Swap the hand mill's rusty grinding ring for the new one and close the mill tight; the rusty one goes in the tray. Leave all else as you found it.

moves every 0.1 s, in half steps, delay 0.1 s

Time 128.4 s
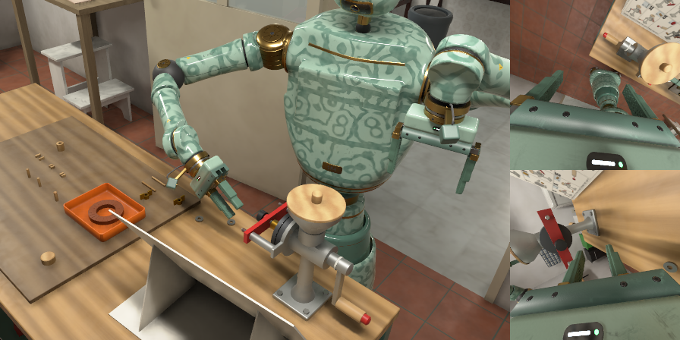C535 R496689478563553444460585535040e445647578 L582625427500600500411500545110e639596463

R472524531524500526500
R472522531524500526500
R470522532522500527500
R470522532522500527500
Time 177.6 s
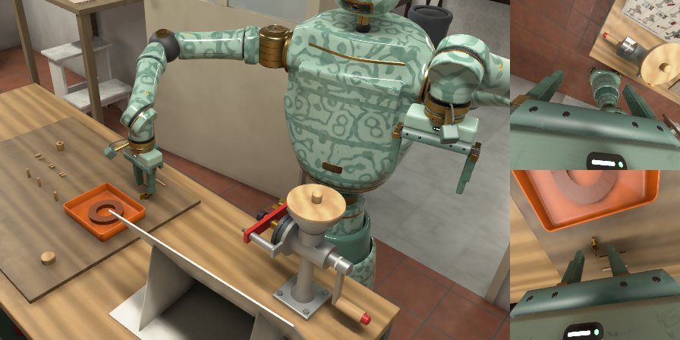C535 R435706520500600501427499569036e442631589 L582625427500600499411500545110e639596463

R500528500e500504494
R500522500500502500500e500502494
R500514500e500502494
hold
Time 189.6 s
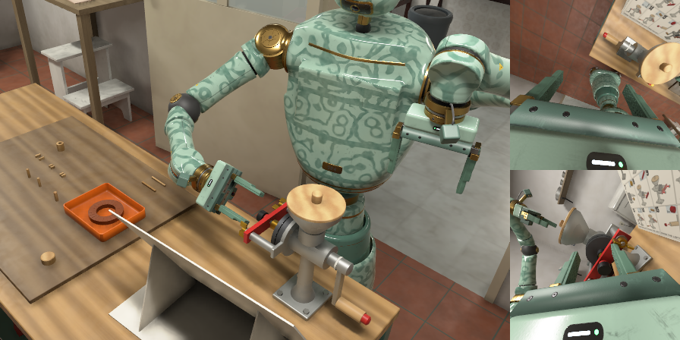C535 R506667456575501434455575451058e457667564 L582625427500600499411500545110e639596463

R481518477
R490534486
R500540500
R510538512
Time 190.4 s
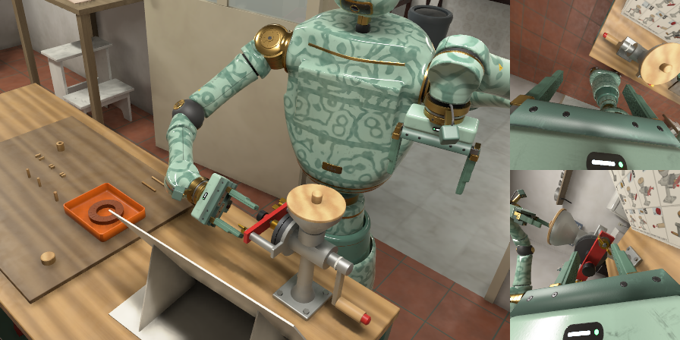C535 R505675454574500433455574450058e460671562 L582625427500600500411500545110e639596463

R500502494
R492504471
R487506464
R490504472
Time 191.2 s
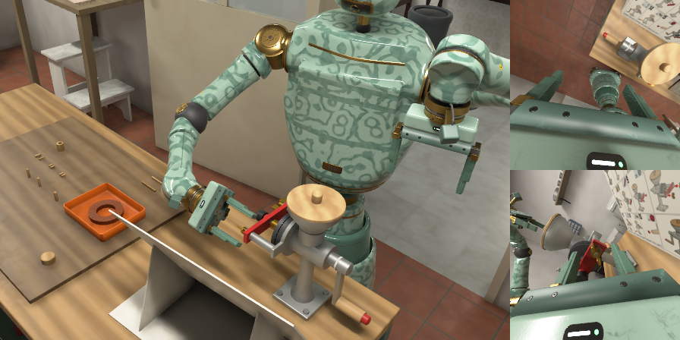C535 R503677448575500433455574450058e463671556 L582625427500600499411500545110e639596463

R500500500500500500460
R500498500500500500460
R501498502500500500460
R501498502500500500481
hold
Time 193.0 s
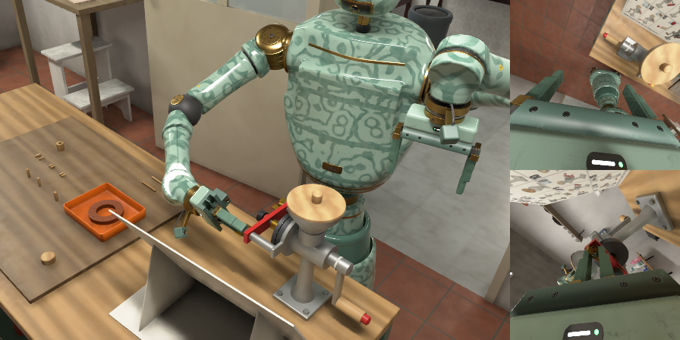C535 R503677448575501433532587536014e459664555 L582625427500600500411500545110e639596463

hold
R501498502501500498536
hold
R501498502
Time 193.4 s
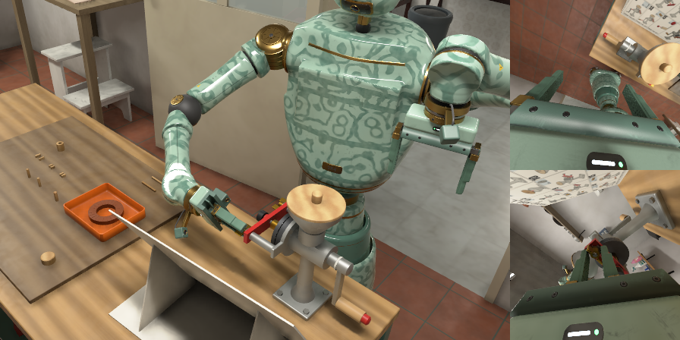C535 R503677448575500433533587537038e459664555 L582625427500600500411500545110e639596463

hold
R497500503
R487500512
R474496526
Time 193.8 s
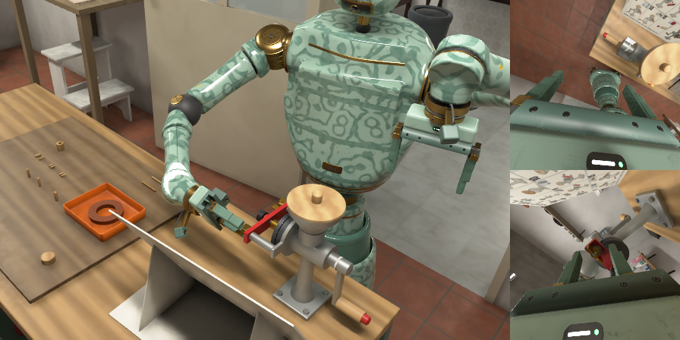C535 R503677448575500433533586538050e459664555 L582625427500600500411500545110e639596463

R463486544
R454476557
R453468566
R455462567
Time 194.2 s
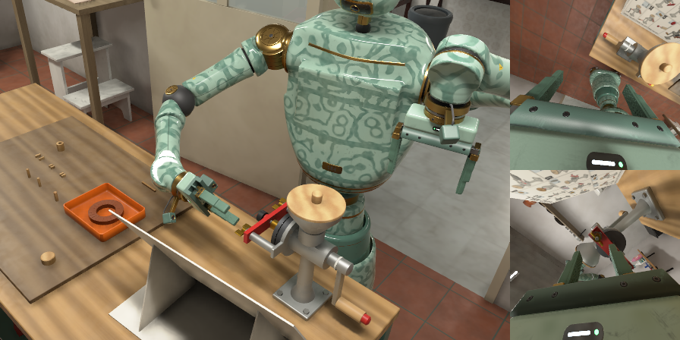C535 R494673459574500433533586538050e453662564 L582625427500600500411500545110e639596463

R458462564
R464466556
R474474541
R484484523
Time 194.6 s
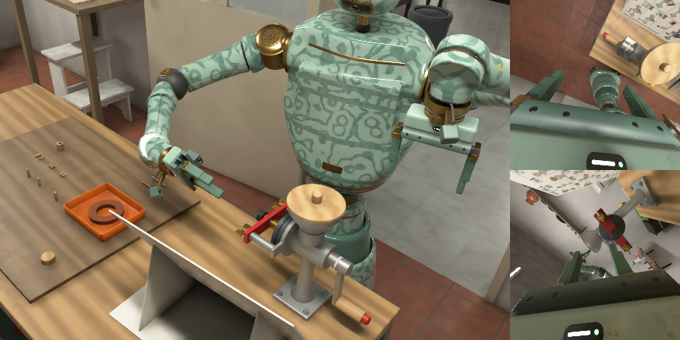C535 R486666471574500433533586538050e447656579 L582625427500600500411500545110e639596463

R493492510
hold
hold
hold
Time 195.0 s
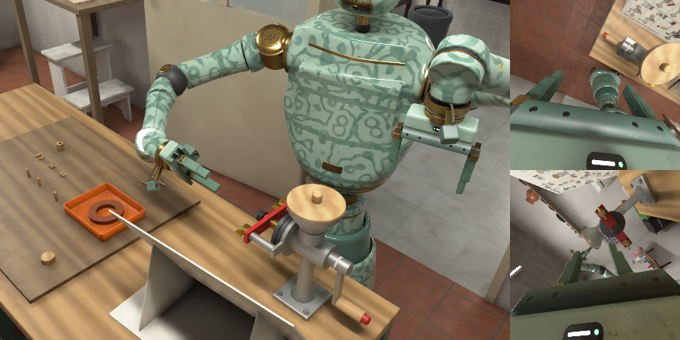C535 R484664474575500433533586538050e446654582 L582625427500600500411500545110e639596463

hold
hold
hold
hold
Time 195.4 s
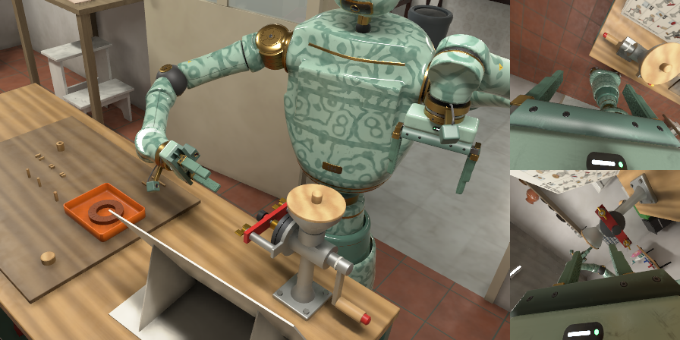C535 R484664474575500433533586538050e446654582 L582625427500600500411500545110e639596463

hold
hold
hold
hold
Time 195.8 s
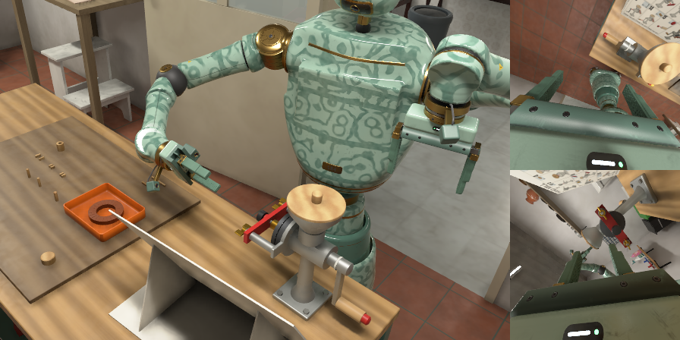C535 R484664474575500433533586538050e446654582 L582625427500600500411500545110e639596463

done
